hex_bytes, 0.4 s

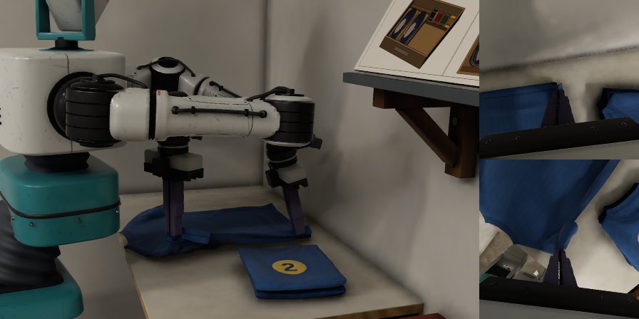R -133 411 1191, 0 100 0, 77 0 -63, 4. L 147 457 1341, 24 97 8, 30 0 -95, 4. Base. Camera 489, 0 21 98, 100 -2 0

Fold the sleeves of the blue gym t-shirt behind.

8AC6C96FF830755AE5FD781278F7BC800800800FFF800800800
